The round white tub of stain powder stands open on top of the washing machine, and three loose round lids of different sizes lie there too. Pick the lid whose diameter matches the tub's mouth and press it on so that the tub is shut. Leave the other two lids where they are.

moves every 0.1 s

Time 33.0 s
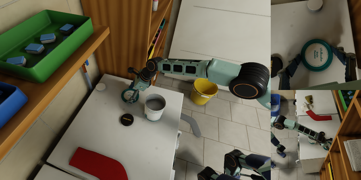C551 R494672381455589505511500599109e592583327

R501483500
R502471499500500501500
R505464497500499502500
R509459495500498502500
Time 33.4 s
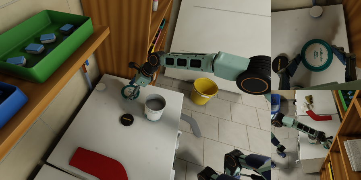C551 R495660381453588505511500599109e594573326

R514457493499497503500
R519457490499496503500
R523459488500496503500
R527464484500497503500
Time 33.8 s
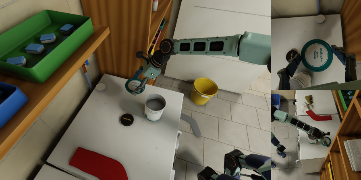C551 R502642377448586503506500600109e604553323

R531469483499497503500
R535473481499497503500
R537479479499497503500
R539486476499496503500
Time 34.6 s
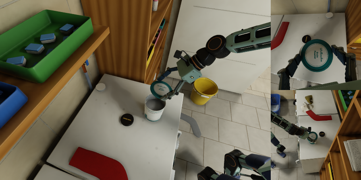C551 R535629357439579499497500600109e635524314

R523514481499497502500
R515514487
R509511491500499501500
R504505495
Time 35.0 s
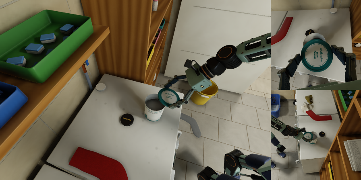C551 R542634351437578497495500600109e640523314

hold
R500500500
hold
R498501500
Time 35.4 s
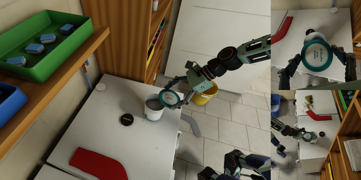C551 R542634350437578497494500600109e641523314

R487503500
R476505501
R472507501
R474507499
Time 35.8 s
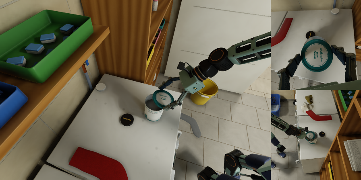C551 R534636350437578496494500600109e635526317

R480506498
R486505499
R491502500
R494502500500500500500
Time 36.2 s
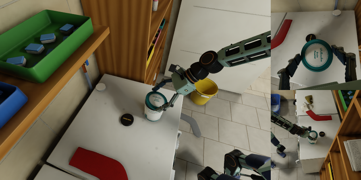C551 R527638350437578496494500600109e630529318

R496501500500500499500
R496501501500500497500
R496502500500500495500
R496503500501500493500
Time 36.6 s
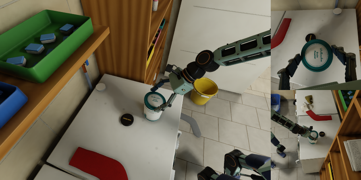C551 R525639350441581496494501600109e626530316

R497504499501500492500
R497504500501500492500
R497504500501500492500
R498504500501500493500
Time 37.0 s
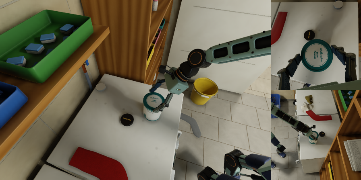C551 R524641350451587497494500600109e619532311

R499504500
R500505500500500499500
R500508500
R500510500
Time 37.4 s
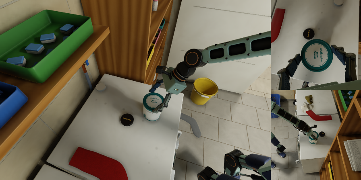C551 R524642350455589497494500600109e617533310

R500513500
R500514500
R500515500
hold
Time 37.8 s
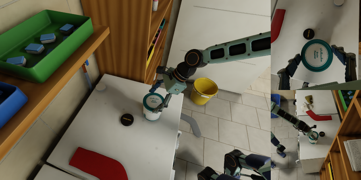C551 R524642350454589497494500600109e617533310

hold
R500508500
R500503500500500499515
R500501500
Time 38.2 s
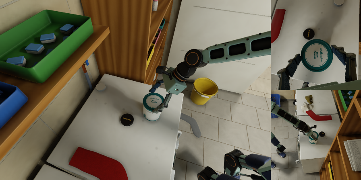C551 R524642350454589497494501600112e617533310

R500501500501500499500
hold
R501498500
R503492501
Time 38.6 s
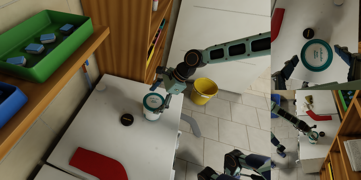C551 R524642350455589497494500600124e617533309

R507484500500500500505
R515479500
R523477501500500500507
R530479502
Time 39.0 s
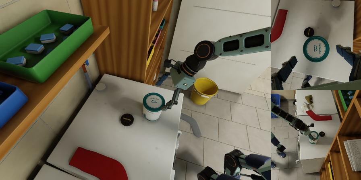C551 R532632350454589498494499600133e623527306

R534482503499500500503
R532486502
R529490501
R522494501
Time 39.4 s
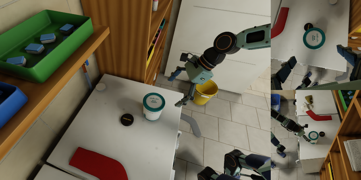C551 R546627351454589497494500600136e634521303

R517496501
R509498501
hold
hold
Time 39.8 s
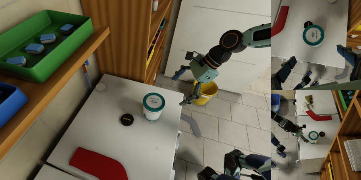C551 R549626351454589497494500600136e637519302

hold
hold
hold
hold
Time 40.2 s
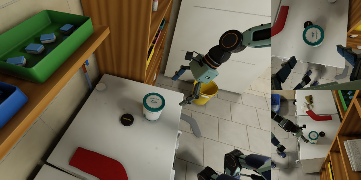C551 R549626351455589497494500600136e637519302

hold
hold
hold
hold
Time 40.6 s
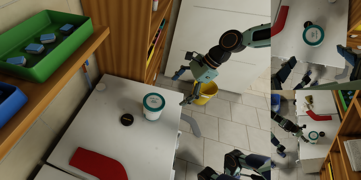C551 R549626351455589497494500600136e637520302

done
